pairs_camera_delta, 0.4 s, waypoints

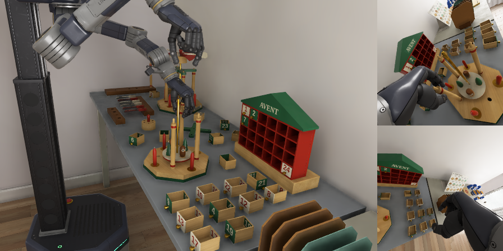R -7 -174 780, -4 93 37, 96 13 -24, 22, tips 15 21 124, 15 73 126, 7 43 74, -10 40 66, -21 39 59. L -28 -47 1156, -1 94 34, -87 -18 46, 18, tips 15 -30 124, 23 -61 125, 5 -63 125, -10 -43 56, -22 -42 51. Base. Camera 568, 4 -93 -37

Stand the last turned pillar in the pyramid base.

R: position x=+0 y=+0 z=+0 grip=+1 thumb thumb_x=+0 thumb_y=+0 thumb_z=+0 index index_x=+1 index_y=+0 index_z=-1 middle middle_x=+0 middle_y=+0 middle_z=+0 ring ring_x=+0 ring_y=+0 ring_z=+0 little little_x=+0 little_y=+0 little_z=+0 | L: position x=+1 y=-42 z=-16 grip=+15 thumb thumb_x=+0 thumb_y=+7 thumb_z=+0 index index_x=+1 index_y=-9 index_z=+0 middle middle_x=+1 middle_y=-7 middle_z=+0 ring ring_x=+0 ring_y=+2 ring_z=+8 little little_x=+1 little_y=+3 little_z=+7 | base forward=+0 left=+0 turn_left=+0.0
